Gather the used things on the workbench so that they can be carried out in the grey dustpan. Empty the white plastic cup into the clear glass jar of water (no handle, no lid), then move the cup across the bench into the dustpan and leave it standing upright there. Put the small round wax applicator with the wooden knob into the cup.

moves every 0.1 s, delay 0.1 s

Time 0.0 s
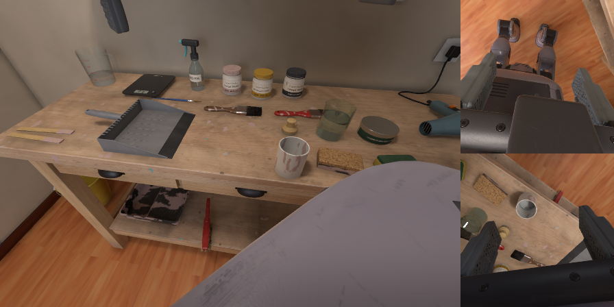C543 R544504310500600499418500442094e599479275 L467508291500600499582500557094e441471226

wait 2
R502500501500502501500
R504501503500505502500
R506502505500508503500
R509504507500510504500e508506495
R511505509499513506500e510508493
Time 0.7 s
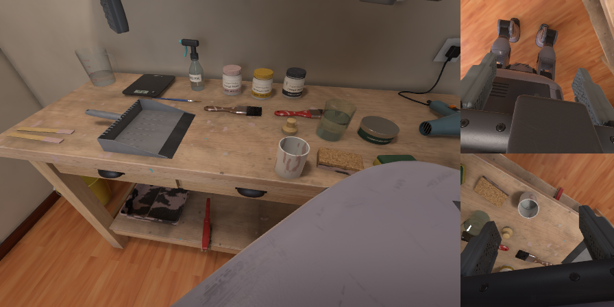C543 R547505312496600500413497451094e602481274 L467508291500600499582500557094e441471226

R514506511499516508500e512510492
R516508512498519509500e515512493
R518510513498521509500e516515493
R519513514497523510500e517517493
R520515516496524511500e517520492
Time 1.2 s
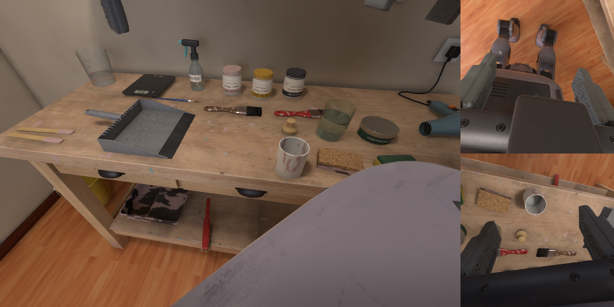C543 R555509318480598500403480483094e609488270 L467508291500600499582500557094e441471226

R521518517494525512500e518522493
R521521516493526513500
R520524516491526514500
R518526516490526514500e517528496
R516529517488525513500e516529499
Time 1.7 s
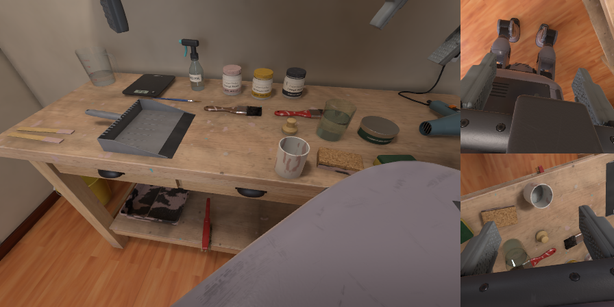C543 R565520326457590501414459531094e618501267 L467508291500600499582500557094e441471226

R513533516487524513500e514530500
R509535515486523513500e512530500
R505535514485522513500e511531502
R501535513484520512500e509530504
R497535512484519511500e507529505
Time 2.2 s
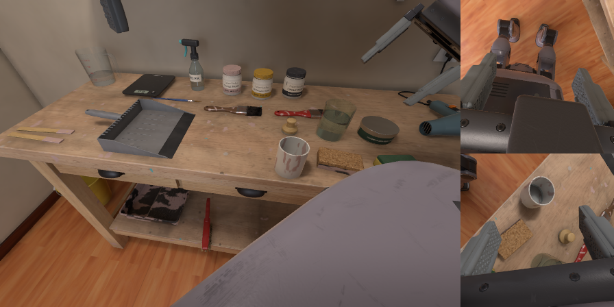C543 R569538334437578501446455572094e625517268 L467508291500600499582500557094e441471226

R493535510483517510500e505527507
R490534509483515509500e504526508
R488532508484513508500e503524507
R487529506485512507500e501522509
R486527505486510506500e501520507
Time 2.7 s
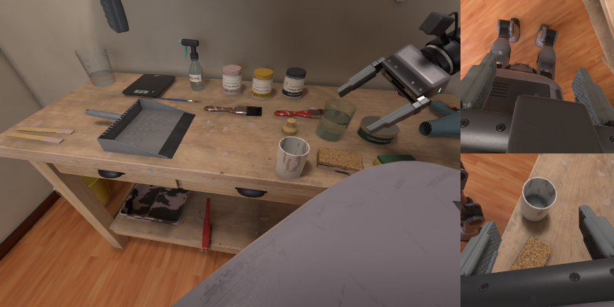C543 R564555339425566498475474593094e627530272 L467508291500600499582500557094e441471226

R485524504487509505500e500518508
R485522503488507504500e500515508
R486519502489506503500e499514508 Le500501499
R488515501490505502500e498511508
R490512501492504502500e498509507
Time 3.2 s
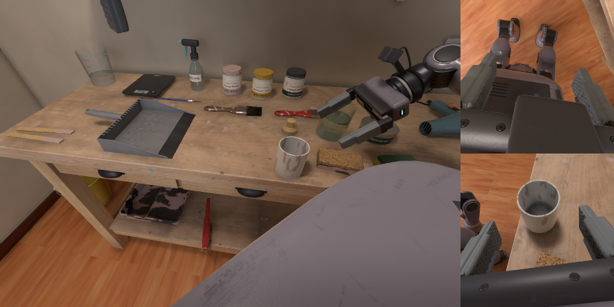C543 R557566340420559494488493599094e626538276 L467508291500600499582500557094e441471226

R492510500494503502500e499506504
R494507500496502501500e499505503
R496504500
R499501500499501500500
hold
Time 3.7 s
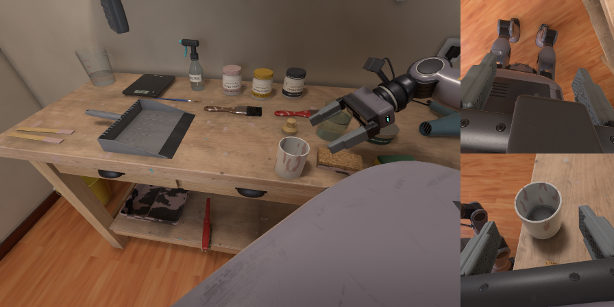C543 R554569340418557493491500600094e626540278 L467509291500600499582500557094e441471226

hold
hold
R495504500
R489510499
R481517498
R476523498
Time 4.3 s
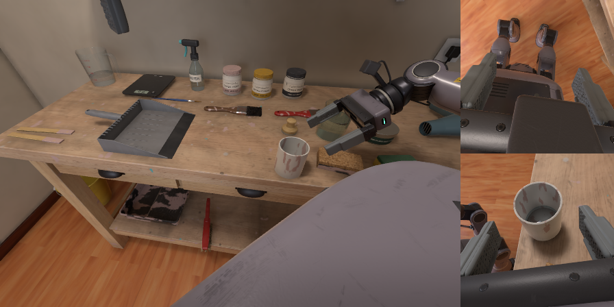C543 R551572340418557493492500600094e626540279 L467509291500600499582500557094e441471226

R473525498
R474524498
R476521498
R479518498
R485512498
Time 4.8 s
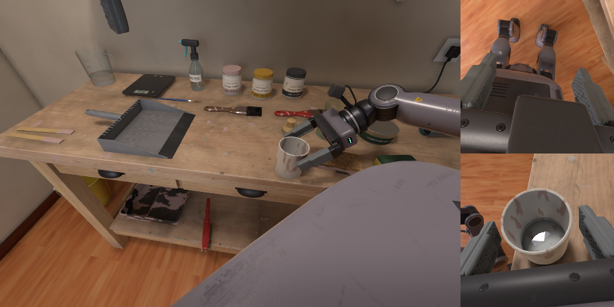C543 R538583339418557493491501600094e624539286 L467509291500600499582500557094e441471226

R491507499
R496503499
hold
R500500500
R500499500501500500460
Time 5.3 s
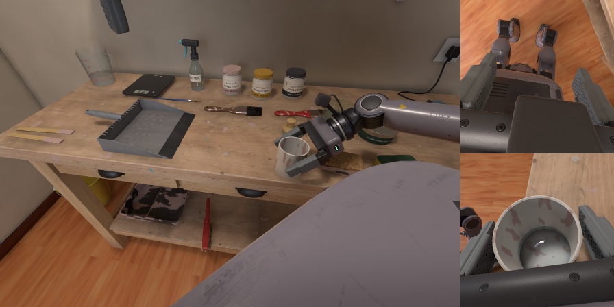C543 R534586339418557493492500600094e623538288 L467509291500600499582500557094e441471226

R500499500501499500460
R500500500500500500460
hold
R500500500500500500460
R500500500500500500490
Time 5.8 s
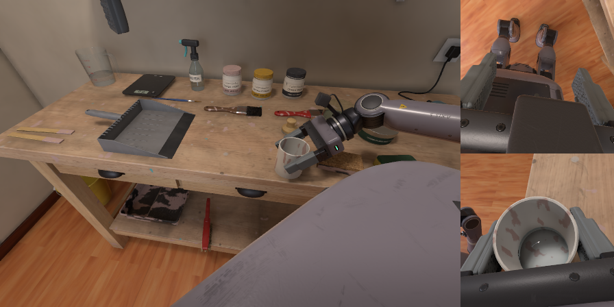C543 R534586339418557493491500600074e623538288 L467509291500600499582500557094e441471226

R500500500500500500490
R500500500500500500490
hold
hold
hold
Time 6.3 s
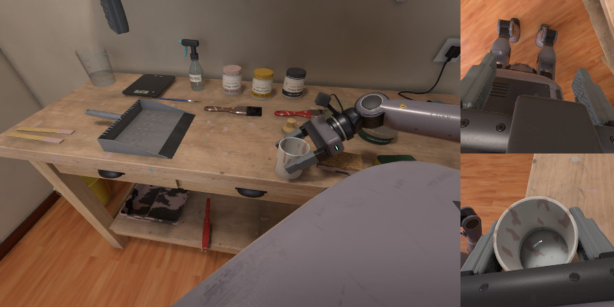C543 R534586339418557493491500600074e623538288 L467509291500600499582500557094e441471226

hold
R501495501
R502488503
R504476505500499500500e500503499
R505465507e501503498
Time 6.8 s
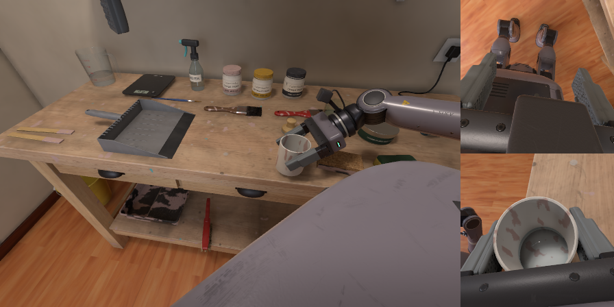C543 R535581340418557493491500600074e623539287 L467508291500600499582500557094e441471226

R507459508500499500500e500502500
R508458510500499500500
R510461513502498499500
R513466517504498498500
R518473522506497496500
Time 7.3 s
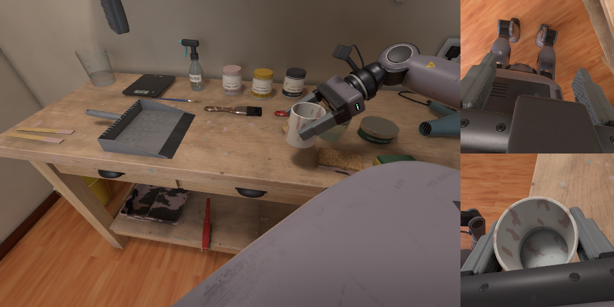C543 R540561346420559492488497599074e622539290 L467509291500600499582500557094e441471226

R522477527508497495500
R525483533510497493500
R528488536512496492500
R530491539513496492500
R531492540513496492500
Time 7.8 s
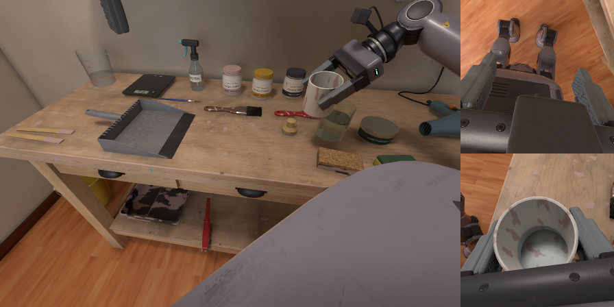C543 R554552362428569499480481596074e618536299 L467509291500600499582500557094e441471226

R531494539514496491500
R531496538515495491500
R531500537516495492500
R531504536515496492500
R531508534516496491500
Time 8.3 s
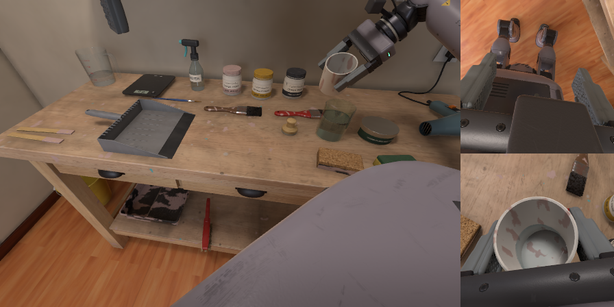C543 R570551382437577512469461587074e612534308 L467509291500600499582500557094e441471226

R530511532517495491500
R528514528517495492500
R526515525515496493500
R520513519511497495500
R513508512508498496500
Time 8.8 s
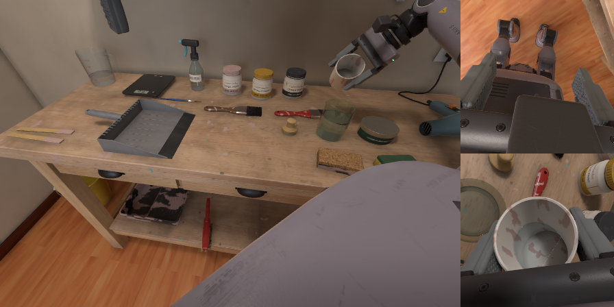C543 R584557395445579528457445572074e610534311 L467509291500600499582500557094e441471226

R506504506
hold
hold
hold
R500500498504500499500
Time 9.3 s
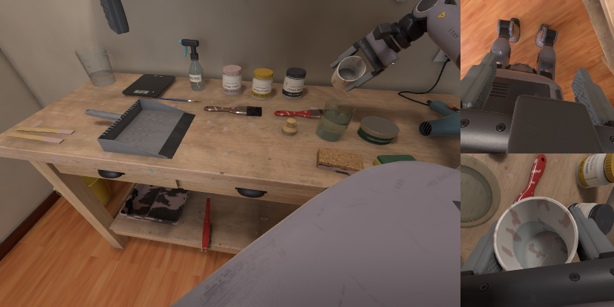C543 R585558397447579530455443569074e610534311 L467509291500600499582500557094e441471226

R500500497508500497500
R500500496512500496500
R499499497514500495500e517506477
R499499497515500494500
R499498497514500494500
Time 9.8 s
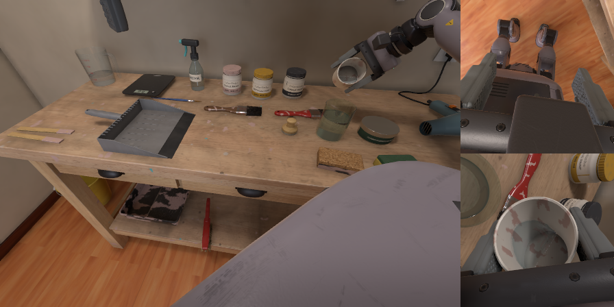C543 R585557395454575547451434557074e617535300 L467508291500600499582500557094e442471226

R500498497513500495500e511506481 Le500499500
R500498497513499495500
R499498498513499495500
R499498498513500495500
R499498498513500495500
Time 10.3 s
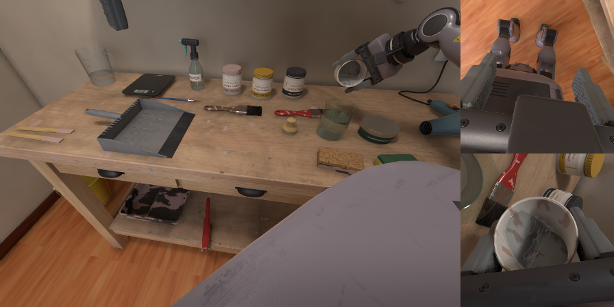C543 R585557394460566563444428540074e622538291 L467508291500600499582500557094e442471226

R499497497514500495500
R499497497514500495500
R499497497513500495500
R499497497513499495500
R499497496513499495500e504506484
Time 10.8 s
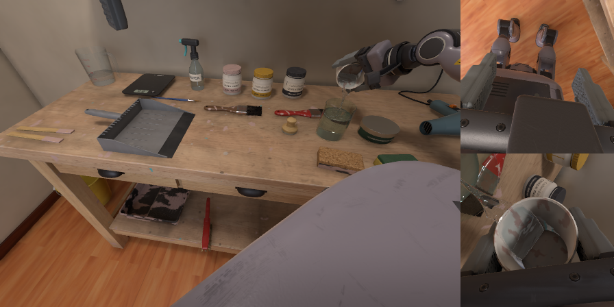C543 R584556393466553578437426522074e625539282 L467508291500600499582500557094e442471226

R498496495513500495500
R498495495514500495500
R498496495514500494500
R498496495514500494500
R498497495511500496500
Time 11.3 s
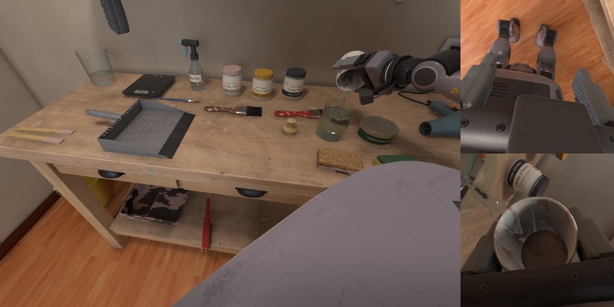C543 R583554390471535589429429505074e626542275 L467509291500600499582500557094e441471226

R498498496508499498500
R499498498504499499500
hold
hold
hold
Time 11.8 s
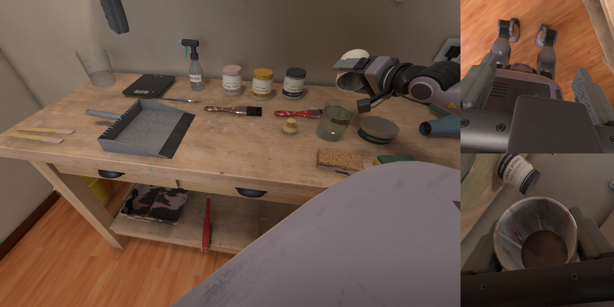C543 R583553389471529591428431499074e626543273 L467509291500600499582500557094e441471226

R501500502497501501500
R501500504492501503500
R502500505487500505500
R502499506484500506500
R502498506483500506500
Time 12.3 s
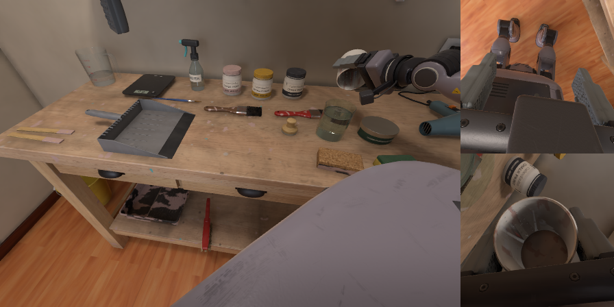C543 R584553391469542585432427511074e626539277 L467509291500600499582500557094e441471226

R500498506482500507500e495498521
R495499504483500507500e494498522
R486498501483500507500e493497523
R473498497484501506500e492495523
R461497495485501506500e490496526
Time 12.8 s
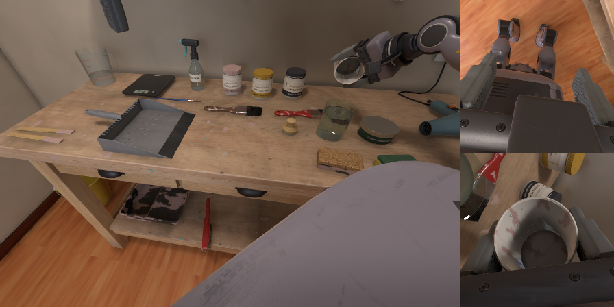C543 R578552392462562569442426534074e623537289 L467508291500600499582500557094e441471226

R451497492486500505500
R447497491486500506500
R444498490486500506500
R444500490486499506500
R443501489486499506500
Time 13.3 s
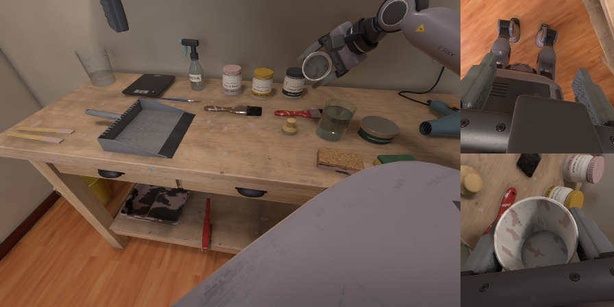C543 R551551388455573552449432552074e615535304 L467508291500600499582500557094e441471226

R443502489486500506500
R444504489486500506500
R445506490486500506500
R445507490486500506500e471495525
R444508489486500506500
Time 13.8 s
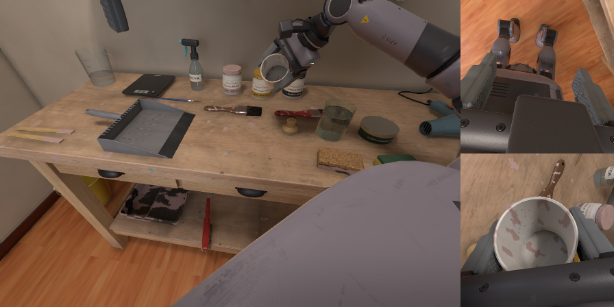C543 R522553382447579532455442568074e601533319 L467508291500600499582500557094e441471226

R445508489487500505500
R445510489487500505500
R444509489486500506500
R445509489486500506500
R445509489487500506500
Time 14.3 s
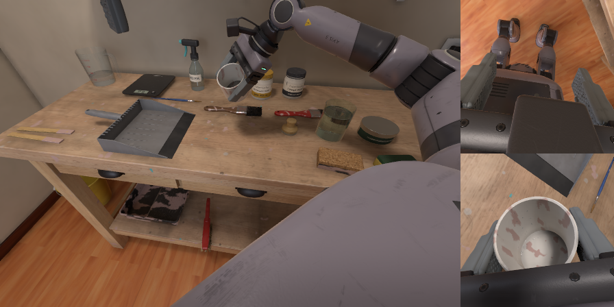C543 R493558377440579512460457581074e583533331 L467508291500600499582500557094e441471226

R445508489487500506500
R445508490487500506500
R445508490486500506500
R446508489486500506500
R447508489487500505500e454505504
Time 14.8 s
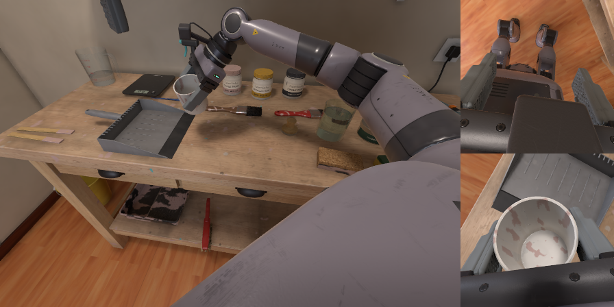C543 R464562372432573493464475590074e561537337 L467508291500600499582500557094e441471226

R448510490487500505500e454505500
R450513491487500505500
R457519492488501505500
R464525493489501505500
R472530494491501504500
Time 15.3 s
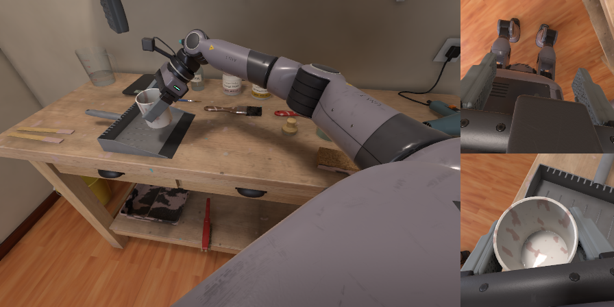C543 R441570368426563478465492593074e538542335 L467508291500600499582500557094e441471226

R478533495492500504500
R486531497494500503500
R492526498496500502500
R497517499
R499510500
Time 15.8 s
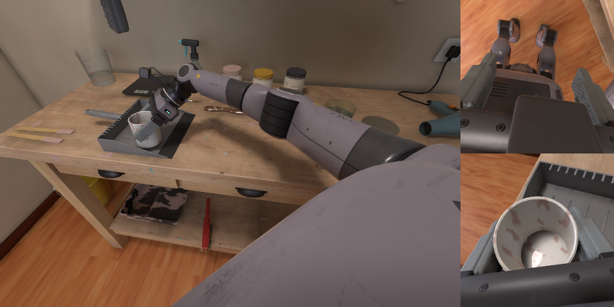C543 R433584366423557472465500594074e527550331 L467508291500600499582500557094e441471226

hold
hold
hold
R500504500500500500520
hold
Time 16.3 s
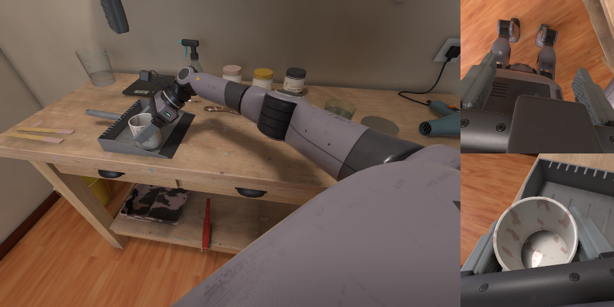C543 R433584366423557472466500594074e527550331 L467508291500600499582500557094e441471226

hold
hold
R500499500500500500500
hold
hold
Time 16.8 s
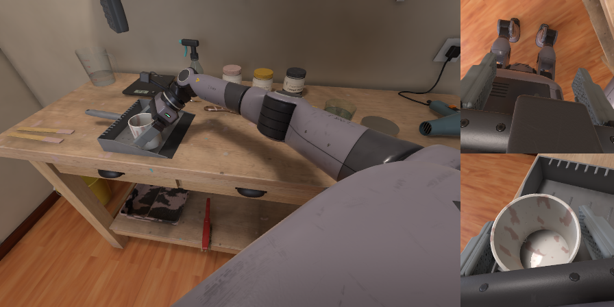C543 R433585366423557472466500594094e527550331 L467508291500600499582500557094e441471226

hold
R504491502
R509480504500501499500
R516467507500501498500
R522462508500502497500
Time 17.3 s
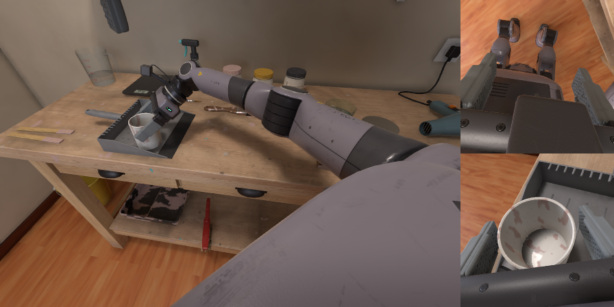C543 R437578368424559473466500594094e531547333 L467508291500600499582500557094e441471226

R530466508501503495500
R539475508501504492500
R549485509501506489500
R555493509501507487464
R558498509501507486500
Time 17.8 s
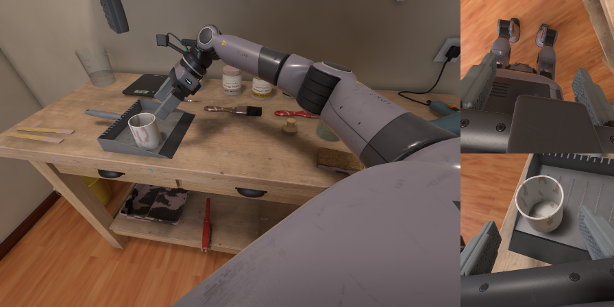C543 R459566372432570481476503597094e551538337 L467508291500600499582500557094e441471226

R558498509501507486500
R559498509501508485500
R560498509501508485500
R559498509501507485500
R559498509501507485500
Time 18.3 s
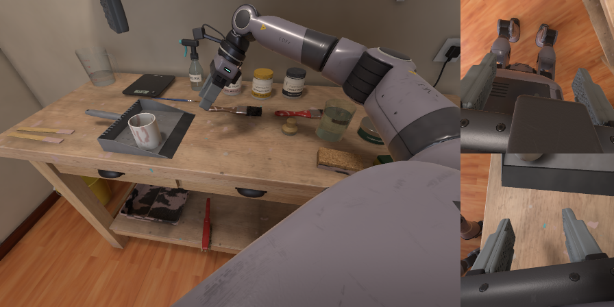C543 R489566376450586490491506599058e570533335 L467508291500600499582500557094e441471226

R560497509501508485500
R561497509501508485500e527489490
R560498508501507486500
R560500508501507486500
R558504508501507486500
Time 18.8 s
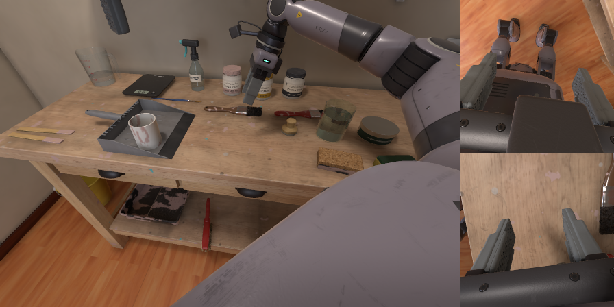C543 R520565380472596498506504600058e584529330 L467509291500600499582500557094e441471226

R558507508501507487500
R556509508501506488500
R553510507501505490500
R539509505501503492500
R525507503500502495500
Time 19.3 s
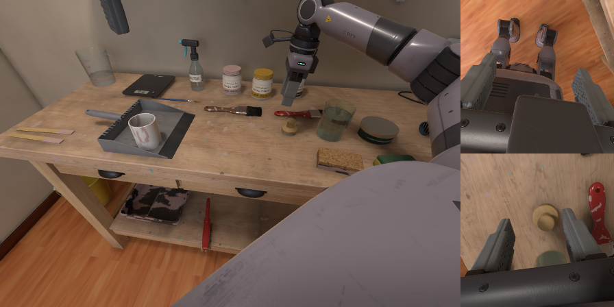C543 R547569383491600501516500599058e593530325 L467509291500600499582500557094e441471226

R511504502500501497500
R504502501
hold
hold
R500506500
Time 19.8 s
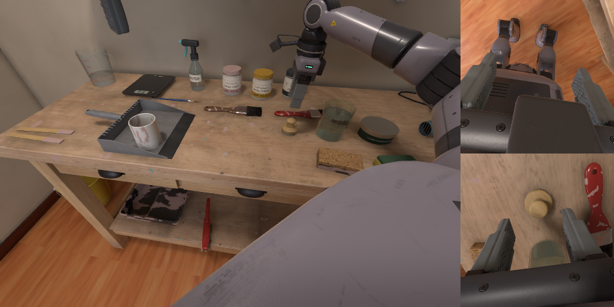C543 R550570384493600501517500599058e594531325 L467509291500600499582500557094e441471226

R500514500
R501524500
R501531499
R501531499
R501527500
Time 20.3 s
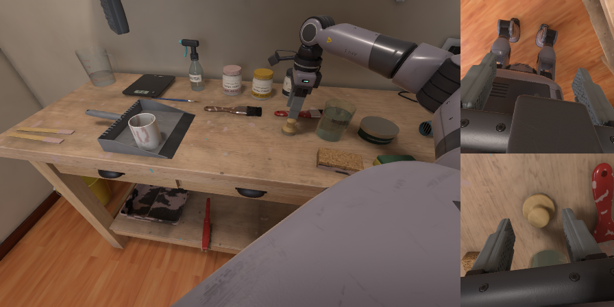C543 R550583383494600501517500599058e595534324 L467509291500600499582500557094e441471226

R500518500
R500511500
R500505500
hold
hold
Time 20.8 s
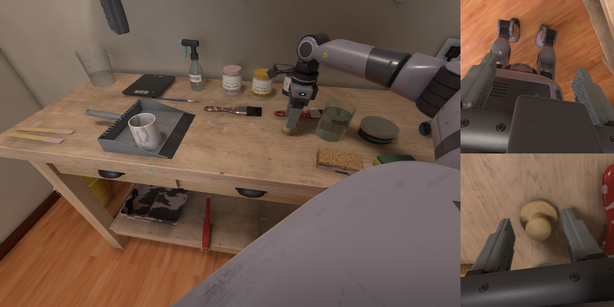C543 R550588383493600501517500599058e595535324 L467509291500600499582500557094e441471226

R500499500500500500486
hold
hold
hold
hold
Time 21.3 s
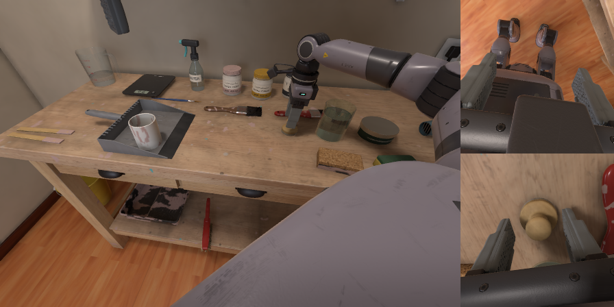C543 R551588383493600501517500599044e596535324 L467509291500600499582500557094e441471226

hold
hold
hold
R500501500500500500460
R500501500500500500460
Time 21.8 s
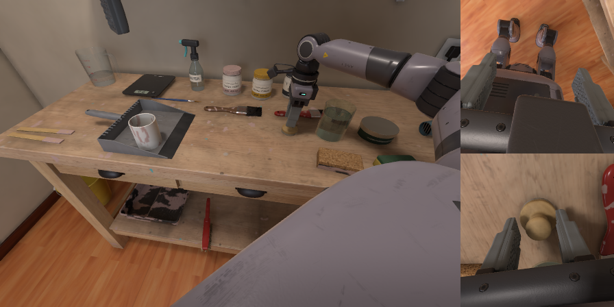C543 R550588383493600501517500599028e596535324 L467509291500600499582500557094e441471226

R500500500500500500490
R500500500500500500490
R500500500500500500490
hold
hold
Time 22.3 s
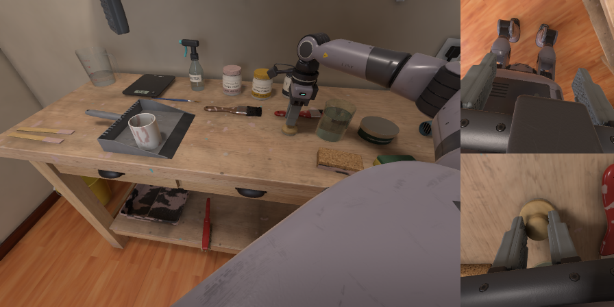C543 R550588383493600501517500599028e595535324 L467509291500600499582500557094e441471226

hold
hold
R496490499500501501500
R492478499
R484465498501502502500
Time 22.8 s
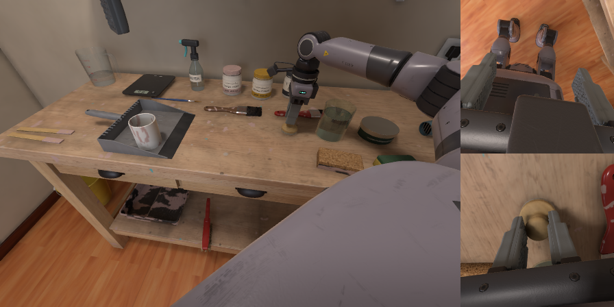C543 R549584383492600501518500598028e595534324 L467509291500600499582500557094e441471226

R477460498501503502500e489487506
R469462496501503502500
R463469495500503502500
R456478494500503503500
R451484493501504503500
